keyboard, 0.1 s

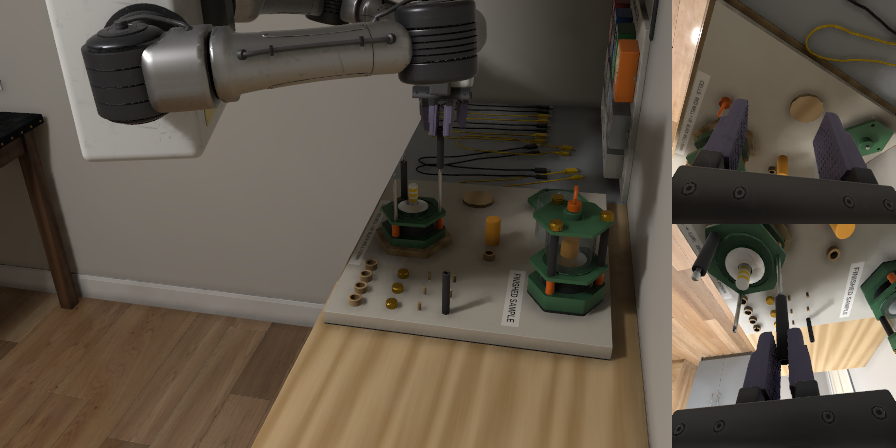R 151 481 1190, -8 95 -29, 97 0 -26, 11. L 183 554 1411, 0 100 0, 100 0 8, 61. Base. Camera 728, -3 48 88, 100 6 0

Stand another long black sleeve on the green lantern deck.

R> f4 x4
